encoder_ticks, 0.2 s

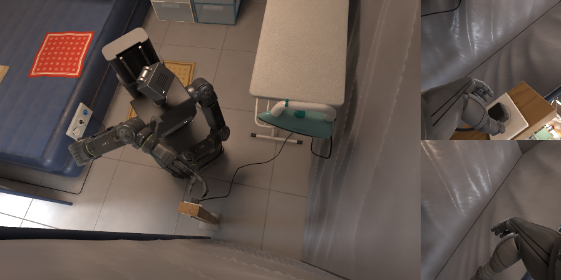R joints 154 31 -100 86 100 -61 51, 486 -48 1028, 47 29 -83, 82 20 53, 81, tips 13 -10 103, 18 89 104, 3 90 105, -11 90 102, -24 88 86. L joints 25 2 -60 117 -52 -69 148, 488 -97 627, 71 -70 10, -70 -71 1, 51, tips 11 -8 106, 20 -71 104, 3 -71 105, -11 -71 102, -23 -72 92. Torso joints 266. Camera 772 -12 1788, -38 9 -92, 53 84 -13
3798,2404,911,3021,3190,1354,2625,81,13,-10,103,18,89,104,3,90,105,-11,90,102,-24,88,86,2334,2071,1364,3380,1458,1263,3729,51,11,-8,106,20,-71,104,3,-71,105,-11,-71,102,-23,-72,92,266

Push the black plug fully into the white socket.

3798,2405,911,3022,3190,1353,2625,81,13,-10,103,18,89,104,3,90,105,-11,90,102,-24,88,86,2334,2070,1364,3381,1459,1263,3726,50,11,-8,105,19,-71,104,4,-71,105,-11,-72,102,-23,-72,92,266
